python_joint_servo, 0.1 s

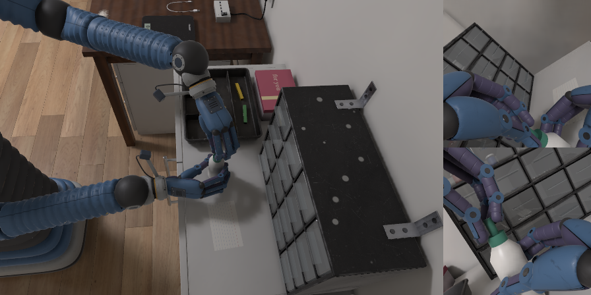R joints 16 0 -4 87 11 -15 65, 886 -139 54, 72 67 -20, 70 -69 18, 40, tips 16 18 146, 23 73 143, 6 73 142, -11 72 138. L joints 55 7 -47 68 66 -54 -30, 887 -150 132, 14 -28 -95, -41 86 -31, 14, tips 15 -26 144, 23 -55 142, 6 -56 142, -10 -56 137. Torso joints 454. Camera 815 -547 799, 11 52 -85, 99 -11 6
right.servo_j([0.276, 0.007, -0.072, 1.513, 0.197, -0.266, 1.137])
right.gripper.move(0.040)
right.move_thumb(0.016, 0.018, 0.146)
right.move_index(0.023, 0.073, 0.143)
right.move_middle(0.006, 0.073, 0.142)
right.move_ring(-0.011, 0.072, 0.138)
left.servo_j([0.958, 0.122, -0.817, 1.179, 1.155, -0.948, -0.523])
left.gripper.move(0.014)
left.move_thumb(0.015, -0.026, 0.144)
left.move_index(0.023, -0.055, 0.142)
left.move_middle(0.006, -0.056, 0.142)
left.move_ring(-0.010, -0.056, 0.137)
torso.move(0.454)

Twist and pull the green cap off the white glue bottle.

right.gripper.move(0.025)
right.move_thumb(0.015, 0.042, 0.145)
right.move_index(0.021, 0.052, 0.137)
right.move_middle(0.006, 0.062, 0.139)
right.move_ring(-0.011, 0.066, 0.136)
left.gripper.move(0.006)
left.move_thumb(0.015, -0.031, 0.143)
left.move_index(0.023, -0.050, 0.143)
left.move_middle(0.006, -0.051, 0.142)
left.move_ring(-0.010, -0.051, 0.137)
